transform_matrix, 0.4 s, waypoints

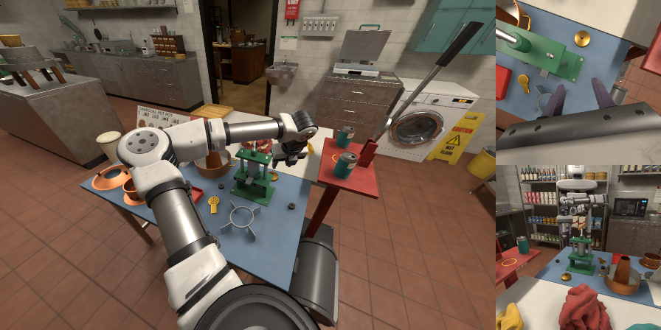R 747 -60 260, 37 10 -92, 28 -96 1, 50. Base. Head 7 41. Camera 254 10 675, 75 9 -66, 12 -99 0
matrix: 0.887 0.280 0.368 0.747 0.261 -0.960 0.101 -0.060 0.381 0.007 -0.924 0.260; gripper: 0.050
base: 0.000 0.000 0.000
head: 0.123 0.715

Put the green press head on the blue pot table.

matrix: 0.819 -0.040 0.572 0.758 -0.027 -0.999 -0.031 -0.010 0.573 0.010 -0.819 0.352
